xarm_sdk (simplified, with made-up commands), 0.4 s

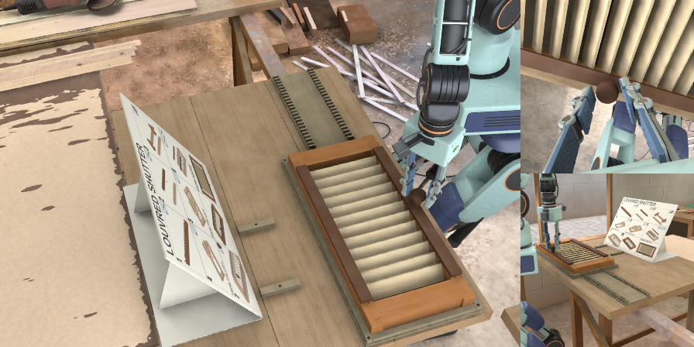R 206 297 87, 0 0 -100, 72 -69 0, 40. Camera 548 1135 1056, -2 -69 -73, -100 5 -2
arm.set_servo_cartesian([205.9, 296.5, 87.3, 179.8, -0.2, 46.2])
arm.set_gripper_position(244)

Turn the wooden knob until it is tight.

arm.set_servo_cartesian([205.0, 296.1, 87.0, 179.9, 0.2, 95.3])
